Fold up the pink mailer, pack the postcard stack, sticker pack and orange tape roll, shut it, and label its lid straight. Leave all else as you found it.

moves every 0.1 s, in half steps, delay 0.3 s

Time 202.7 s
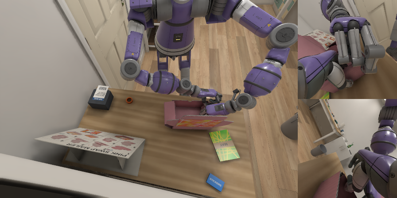C558 R572688348541579455591463518012t510531603i517572608m506544574r490540566e463628370 L563698337486599501599514496029t514473624i521429625m504429625r487430622e626607377

Rt517475503 Lt502491498i500504500r500501500
R501502496500500500500t516474502i500501499 L501502496
Rt516474501
Rt512478499i500501500 Lt502493499i500506499
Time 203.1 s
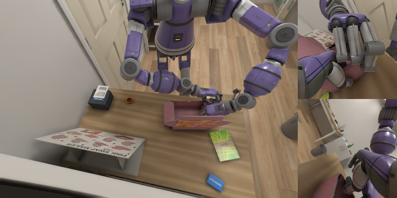C558 R572687349540579454591464518017t511526606i517572608m506544574r490540566e463626369 L563698337487599501599513496026t514471624i521431625m504430625r488431621e626607377

Rt510485497
Rt510489497
Rt506491498i500499500 Li500507498
R496514499t500502497 Lt502485495i500513496m501506498r500503499
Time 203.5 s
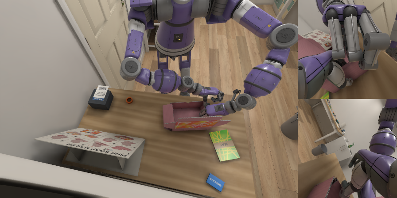C558 R573684348539580454592466519030t517514610i517573607m506544574r490540566e464623367 L563698337486599501599514496025t515469624i521429626m504430625r488431622e626607377

R500504500t499504497 Lt503474490i499519494m501510497r500505499
R502498500t500503498 Lt503471488i499520494m500510497r500505499
Rt500503499 Lm500509497
Rt499501500i500498500 Lm500509497r500504499
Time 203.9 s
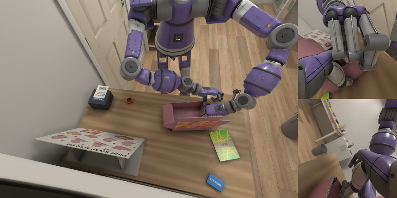C558 R573685348539580454592466518027t516517608i517573608m506544574r490540566e464624367 L563698337487599501599514496022t515468624i521431625m504431624r488432621e626607377

Rt500499500i500499500 Li500519494r500504499
R500496500t500501500
R500492500t501502500i500501500
R500492500
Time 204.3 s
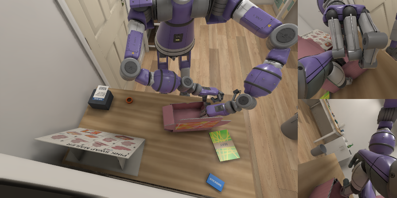C558 R573684348540579454592464518023t516519606i517572608m506544574r490540566e463624368 L563698336487599501599513496019t515467623i521432625m504433624r487434621e626607377

hold
hold
hold
hold
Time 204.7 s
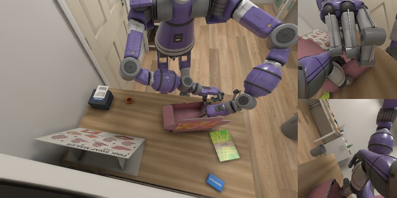C558 R573683348540579454591464518022t517521606i517572608m506544574r490540566e463623367 L563698336487599501599513496019t516467623i521433625m504433624r487434621e626607377

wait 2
R486480501502502500500
R471460499504506499500
R465462496508518499500 Lt501473488
R467478498511528496500
R471488499513534495500
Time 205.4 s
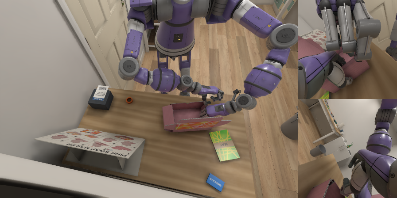C558 R570679348540580454592463516022t517521606i517572608m506544574r490540566e460620367 L563698336487599501599513496019t516467623i521433625m504433624r487434621e626607377

R471492497513536495500e480514514
R471494499513534495500
R471494497513534495500
R471496499513536495500
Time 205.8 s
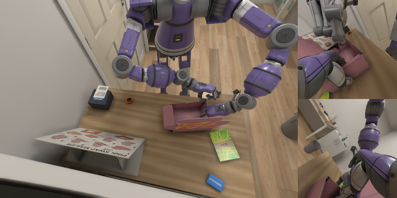C558 R564675348533582454592461495022t517521606i517572608m506544574r490540566e455621369 L563698336487599501599513496019t515467623i521433625m504433624r487434621e626607377

R471496499514534497500
R471496499515534495500
R469496498513534495500
R467500500513536495500e496516509
